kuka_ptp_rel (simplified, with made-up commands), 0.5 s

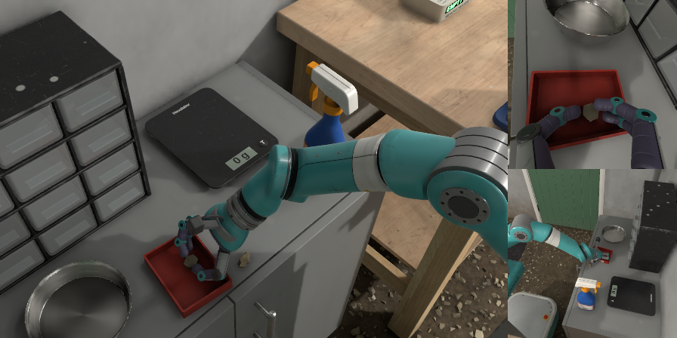R joints 76 50 81 54 42 -40, 312 -526 19, 62 -31 -72, -21 -95 23, 20, tips 0 -21 108, 10 8 108, -10 18 110. Torso joints 452. Camera 533 -153 764, -44 -45 -77, -73 68 2

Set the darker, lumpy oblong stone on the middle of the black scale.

PTP_REL {A1 3.87, A2 -1.56, A3 -4.30, A4 -18.16, A5 22.84, A6 -14.57}
GRIP(35.9)
SET_thumb({thumb_x 0.0, thumb_y -0.2, thumb_z 0.1})
SET_index({index_x 0.0, index_y 7.3, index_z 0.5})
SET_middle({middle_x 0.0, middle_y 2.5, middle_z -0.1})
